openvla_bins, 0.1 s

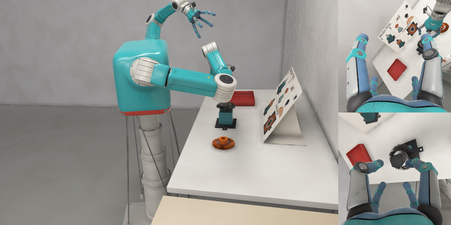R 279 -141 1534, 37 73 57, -91 41 6, 64, tips 0 -39 123, 38 0 123, 0 38 123, -38 0 123. L 209 -488 1646, 71 67 -21, -50 27 -82, 126, tips 0 73 123, 73 0 123, 0 -73 123, -73 0 123. Base. Camera 709, -8 -92 -38

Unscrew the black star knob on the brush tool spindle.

131 131 132 122 137 149 130 128 128 128 128 128 128 128 128 128 128 128 128 128 128 128 128 128 128 255 128 128 128 128 128 128 128 128 128 128 128 128 128 128 128
